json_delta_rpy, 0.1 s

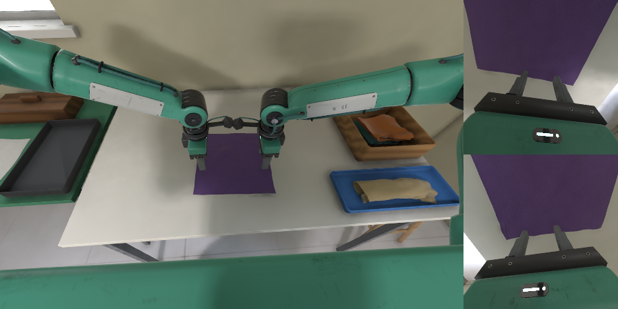R 500 -128 54, 0 1 -100, 100 1 0, 55. L 506 74 54, 0 0 -100, -100 -1 0, 55. Head -3 53. Camera 130 -4 572, 60 -3 -80, -5 -100 0

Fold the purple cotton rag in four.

{"right": {"position": {"x": 3.8, "y": 0.0, "z": 0.1}}, "left": {"position": {"x": 2.5, "y": 0.2, "z": -0.5}}}
